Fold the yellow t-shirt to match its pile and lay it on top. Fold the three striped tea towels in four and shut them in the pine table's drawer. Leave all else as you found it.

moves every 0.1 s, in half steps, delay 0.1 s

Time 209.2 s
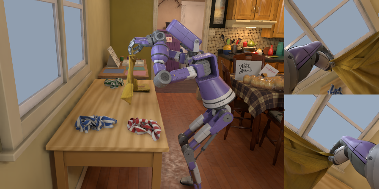C518 R485558720445584495417445492000t517544622i522558625m504556624r487553621e542571788 L486558659445584503584555495001t516458623i522442626m504443625r488448622e535590610

R524498510500502496500 L524500494500500496500e506482484
R524500508502502496500 L526500492500500494500e506482484
R524500510502502494500 L524498492e508480482
R526500510 L524498492500498496500m500505498e506482486
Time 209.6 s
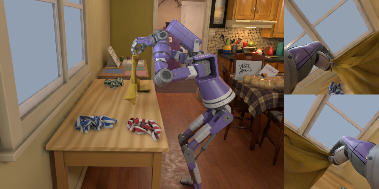C518 R490558722448585496415448493000t517544622i522558625m504555624r487553621e543570790 L491558658448585503585552495001t516458623i522442626m504443625r488448622e536587606

R524500510500502496500 L524500494498498496500e506482486
R518498508500502496500 L520498496500498496500e506482486
R514500506 L514500494e508484486
L506502496500500498500
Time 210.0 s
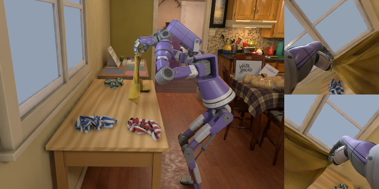C518 R494558724450586496414450494000t517544622i522558625m504555624r487553621e545569791 L495558657450586502586550497000t516458623i522442626m504443625r488448622e538584604

R502500502 L502500498
hold
hold
hold
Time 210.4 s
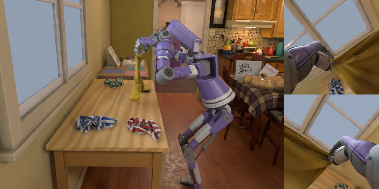C518 R494558724450586496414450494000t517544622i522558625m504555624r487553621e545569791 L496558657450587502587550496000t516458623i522442626m504443625r488448622e538583603

hold
hold
hold
hold
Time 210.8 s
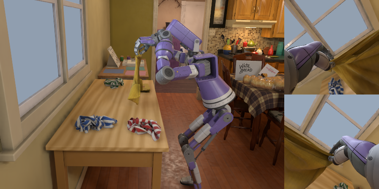C518 R494558724450586496414450494000t517544622i522558625m504555624r487553621e545569791 L496558657450587502587550496000t516458623i522442626m504443625r488448622e538583603

hold
hold
hold
hold
